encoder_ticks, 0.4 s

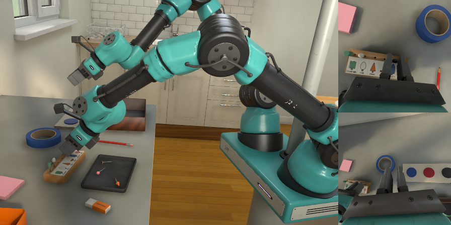R joints 0 30 110 -125 22 -65, 744 -251 207, 76 -10 -64, -13 -99 0, 13. L joints -14 55 80 129 -13 32, 765 -37 50, 61 -24 -75, -38 -93 -1, 16. Camera 714 824 509, -27 -89 -37, -96 26 7
2051,2386,3303,630,2302,1313,13,1892,2675,2958,3512,1902,2411,16

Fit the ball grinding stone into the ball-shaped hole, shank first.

2051,2386,3302,630,2302,1313,13,1890,2647,2988,3529,1891,2419,23
